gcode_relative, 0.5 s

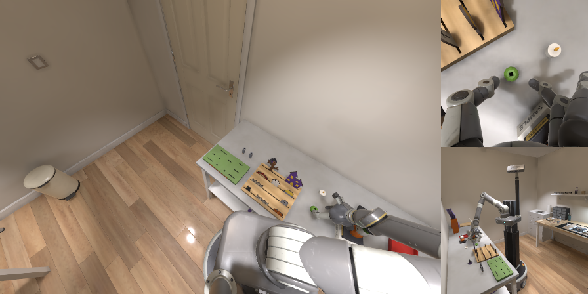R 351 -313 73, 32 19 -93, 51 -86 0, 59, tips 0 -42 176, 30 125 157, 0 40 178, -30 125 157. Base. Camera 10 174 962, 56 14 -81, 25 -97 0

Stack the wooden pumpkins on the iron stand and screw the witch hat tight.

G91 G1 X8.8 Y11.8 Z-36.9 A0.0 B0.0 C0.0 S58.0
